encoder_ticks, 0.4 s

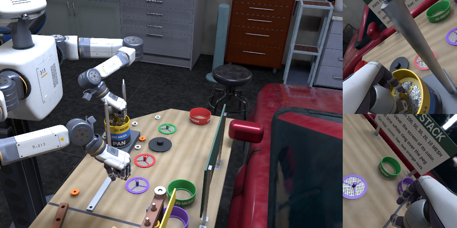R joints 86 82 -87 120 71 -57 32, 502 -342 153, 0 0 -100, 98 20 0, 11, tips 15 28 125, 15 66 125, 6 43 74, -10 40 66, -21 39 60. L joints 88 20 -96 133 49 -102 112, 397 11 123, 1 0 -100, -100 -3 -1, 5, tips 15 -31 124, 16 -57 125, 6 -45 63, -10 -43 56, -22 -42 51. Torso joints 684. Base. Camera 766 -1144 917, -10 84 -53, 99 14 3
3025,2979,1062,3410,2855,1401,2407,11,15,28,125,15,66,125,6,43,74,-10,40,66,-21,39,60,3044,2278,956,3559,2606,885,3324,5,15,-31,124,16,-57,125,6,-45,63,-10,-43,56,-22,-42,51,684,0,0,2048

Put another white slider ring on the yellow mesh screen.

3025,2979,1062,3410,2855,1401,2407,11,15,28,125,16,66,125,6,43,75,-10,40,66,-21,39,59,3044,2278,956,3559,2606,885,3324,30,15,-16,124,15,-78,125,6,-44,71,-10,-40,62,-22,-40,55,684,0,0,2048
